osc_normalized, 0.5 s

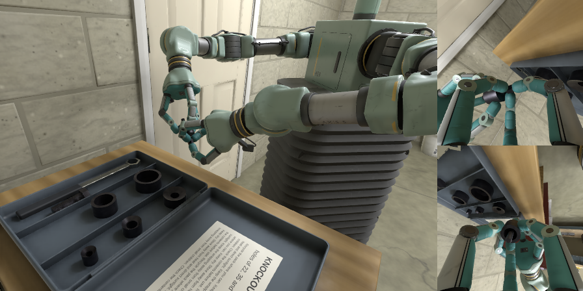R 567 201 887, -6 64 -77, -99 6 13, 28, tips 0 -21 146, 20 12 146, -19 12 146. L 558 224 858, 66 -55 -52, -17 57 -80, 10, tips 0 13 131, 11 -6 132, -12 -6 132. Camera 574 751 1116, -15 -88 -45, -99 14 5

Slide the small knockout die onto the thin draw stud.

[0.000, 0.000, 0.000, 0.000, 0.000, 0.000, 0.36, 0.000, -0.077, 0.003, 0.054, 0.029, 0.005, -0.056, 0.028, 0.005, 0.000, 0.000, 0.000, 0.000, 0.000, 0.000, 1.00, 0.000, 0.000, 0.000, 0.000, 0.000, 0.000, 0.000, 0.000, 0.000]
